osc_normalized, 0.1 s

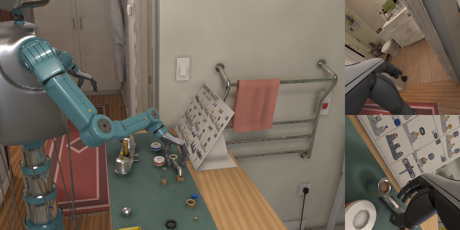R 485 -389 45, -13 -32 -94, 93 -38 0, 36, tips 15 21 124, 23 72 125, 6 73 125. L 371 335 162, 0 0 -100, -98 -20 0, 96, tips 15 12 123, 21 -106 124, 4 -106 125. Base. Camera -210 -1383 780, 52 76 -39, 83 -55 2

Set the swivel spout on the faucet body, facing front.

[0.000, -0.001, -0.014, 0.000, 0.000, 0.000, 0.24, 0.000, 0.000, 0.000, 0.000, 0.000, 0.000, 0.000, 0.000, 0.000, 0.000, 0.000, 0.000, 0.000, 0.000, 0.000, -1.00, 0.000, 0.000, 0.000, 0.000, 0.000, 0.000, 0.000, 0.000, 0.000, 0.000, 0.000, 0.000]
